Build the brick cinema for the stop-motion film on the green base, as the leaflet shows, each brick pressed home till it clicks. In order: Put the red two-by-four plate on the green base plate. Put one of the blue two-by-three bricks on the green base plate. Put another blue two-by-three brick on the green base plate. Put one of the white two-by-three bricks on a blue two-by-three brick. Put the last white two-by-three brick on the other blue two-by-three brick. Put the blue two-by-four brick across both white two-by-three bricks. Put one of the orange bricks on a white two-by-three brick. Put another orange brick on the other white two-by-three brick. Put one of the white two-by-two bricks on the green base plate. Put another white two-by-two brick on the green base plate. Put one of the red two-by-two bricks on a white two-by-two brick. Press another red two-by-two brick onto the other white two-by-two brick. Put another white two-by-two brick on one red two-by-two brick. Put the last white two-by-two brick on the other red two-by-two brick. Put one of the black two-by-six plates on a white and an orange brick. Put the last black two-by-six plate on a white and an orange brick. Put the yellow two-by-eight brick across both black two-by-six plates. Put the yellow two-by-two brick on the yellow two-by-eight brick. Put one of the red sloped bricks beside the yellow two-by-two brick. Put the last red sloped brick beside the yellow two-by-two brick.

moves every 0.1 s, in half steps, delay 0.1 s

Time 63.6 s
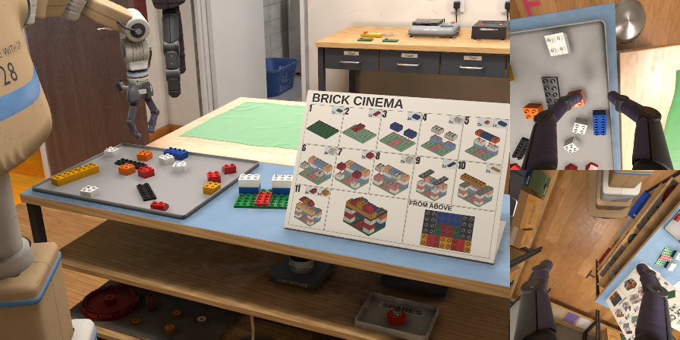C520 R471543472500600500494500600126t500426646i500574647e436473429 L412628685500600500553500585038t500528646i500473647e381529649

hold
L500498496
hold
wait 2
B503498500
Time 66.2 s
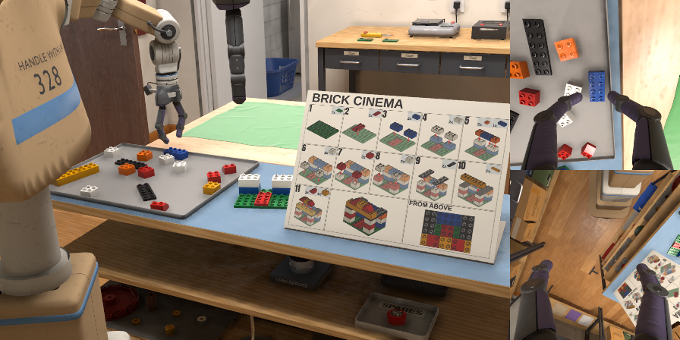C520 R492543459500600500494500600126t500426646i500574647e458473417 L434630672500600500553500585038t500528646i500473647e404530637

L502536500
L500530500
L498524498
L498520496500502498500t500497500i500504500
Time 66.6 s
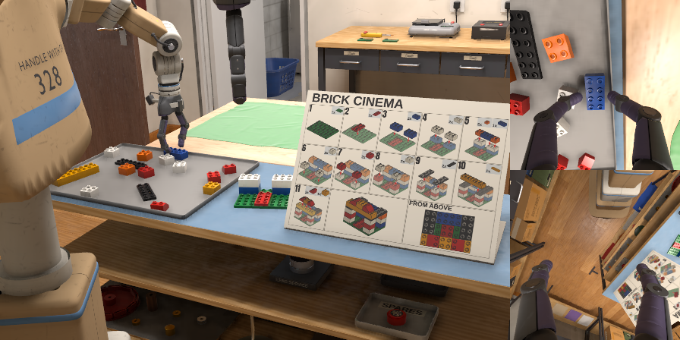C520 R492543459500600500494500600126t500426646i500574647e458473417 L435637673500600500553500585036t500528646i500475646e408534636

L496514496t500496500i500504500
L498506498500500500500t500496500i500505500
Lt500496501i500505500
Li500505500
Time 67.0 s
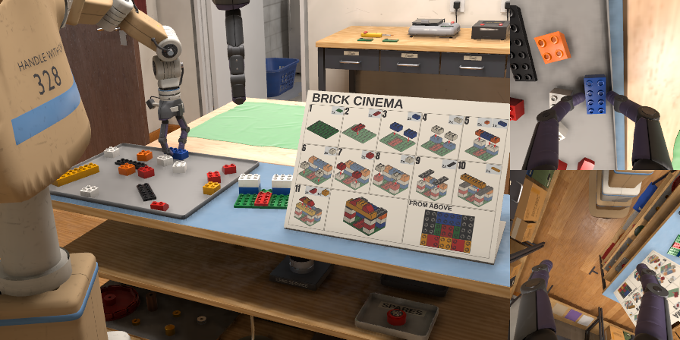C520 R492543459500600500494500600126t500426646i500574647e458473417 L435639673500600500553499585030t500525646i500478647e409535635

Lt500499500i500504499
Lt500487495i500521491
L495498494t500475489i500536480
L495488494t500469485i500542474
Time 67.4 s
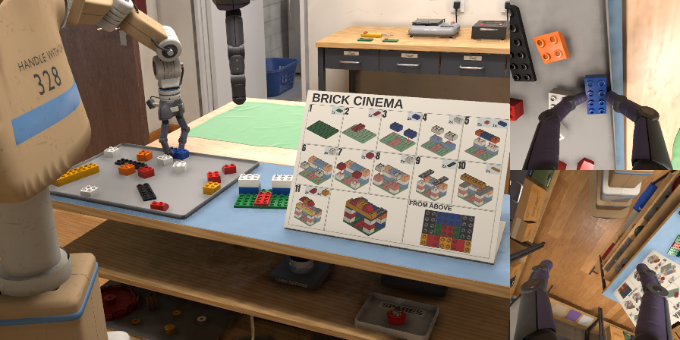C520 R492543459500600500494500600126t500426646i500574647e458473417 L435639673501600501553499585026t500524645i500481646e409535635

L497470494i500540476
L499454494
L498452496
L496462498
